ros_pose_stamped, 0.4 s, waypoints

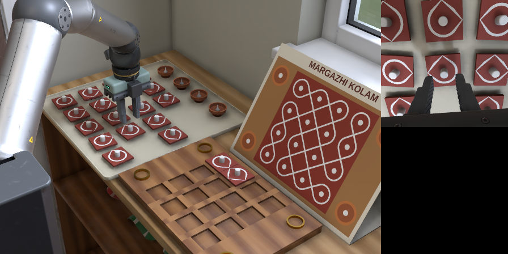R 413 -471 62, 0 0 -100, 6 -100 0, 31. Camera -678 102 851, 68 -48 -56, -58 -82 0
pose: {position: {x: 0.4125, y: -0.4710, z: 0.0622}, orientation: {x: -1.000, y: -0.030, z: 0.000, w: 0.001}}
gripper: {position: 0.0306}

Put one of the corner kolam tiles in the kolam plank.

pose: {position: {x: 0.4124, y: -0.4713, z: 0.0322}, orientation: {x: -1.000, y: -0.030, z: 0.000, w: -0.002}}
